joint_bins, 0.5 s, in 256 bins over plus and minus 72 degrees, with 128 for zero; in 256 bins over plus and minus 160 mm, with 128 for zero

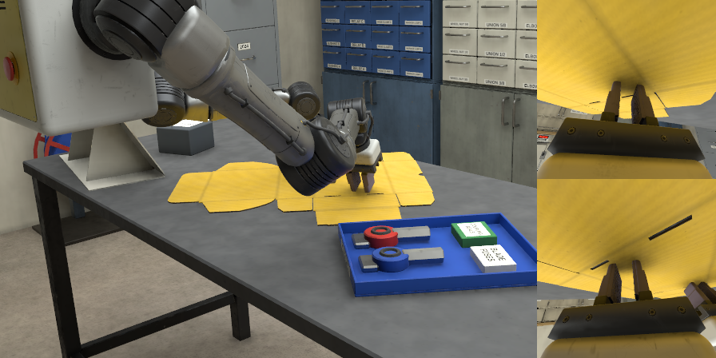R joints 44 2 -49 63 26 -72 18, 634 9 21, 35 16 -92, -42 91 0, 21. L joints 50 18 -51 56 33 -69 39, 699 213 21, 37 6 -93, -16 99 0, 20. Torso joints 382. Base. Camera -385 -1095 484, 55 79 -28, 81 -59 -7

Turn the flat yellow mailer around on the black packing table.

121 125 128 139 113 117 155 57 130 128 127 122 139 135 102 55 128 128 128 128
